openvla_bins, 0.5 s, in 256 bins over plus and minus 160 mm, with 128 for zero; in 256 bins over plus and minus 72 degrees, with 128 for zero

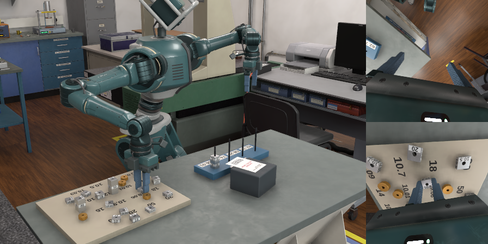R -132 211 1396, 1 95 32, 76 20 -61, 24. L 303 -162 1927, 1 95 32, 41 -30 86, 110. Base. Camera 678, -1 -95 -32

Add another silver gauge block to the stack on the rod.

133 109 125 128 128 128 44 128 128 128 128 128 128 255 128 128 128
